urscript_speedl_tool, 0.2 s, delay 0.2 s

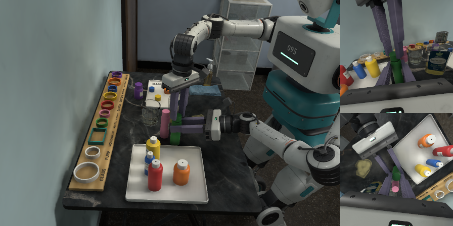R 67 576 834, 0 100 0, -75 0 -66, 29. L 60 626 835, -95 24 19, 20 0 98, 34. Base. Camera 710, 4 56 82, 100 -7 0

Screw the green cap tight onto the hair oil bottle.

speedl(in_tool([0.000, -0.001, 0.002, 0.00, 0.00, 1.26]), a=5) # right
rq_move(221) # right
speedl(in_tool([0.000, 0.000, 0.000, 0.00, 0.00, 0.00]), a=5) # left
rq_move(207) # left
set_base([0.000, 0.000, 0.00])
